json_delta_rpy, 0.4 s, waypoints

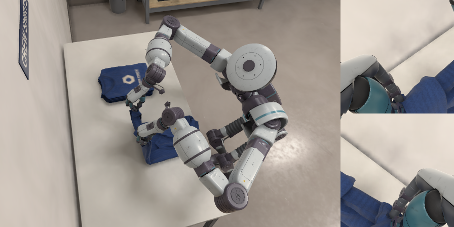R 735 -115 241, 2 0 -100, 99 10 2, 0, tips 22 52 151, 31 67 154, 5 66 153. L 729 101 242, 4 0 -100, -100 6 -4, 0, tips 22 -53 151, 29 -71 154, 6 -67 153. Base. Camera 885 800 1509, -21 -53 -82, -96 29 6

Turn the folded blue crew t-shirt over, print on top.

{"right": {"position": {"x": -21.6, "y": -0.7, "z": -31.1}, "rotation": {"roll": -0.1, "pitch": 1.7, "yaw": 0.0}, "thumb": {"thumb_x": 2.0, "thumb_y": 16.6, "thumb_z": -6.7}, "index": {"index_x": -1.2, "index_y": -12.8, "index_z": -5.7}, "middle": {"middle_x": 0.8, "middle_y": -4.8, "middle_z": -2.3}}, "left": {"position": {"x": -20.5, "y": 2.4, "z": -31.8}, "rotation": {"roll": 0.1, "pitch": 1.7, "yaw": 0.0}, "thumb": {"thumb_x": 2.6, "thumb_y": -15.8, "thumb_z": -6.1}, "index": {"index_x": -0.4, "index_y": 15.4, "index_z": -6.0}, "middle": {"middle_x": 0.6, "middle_y": 3.9, "middle_z": -2.1}}, "base": {"forward": -1.8, "left": 0.0, "turn_left": 0.0}}
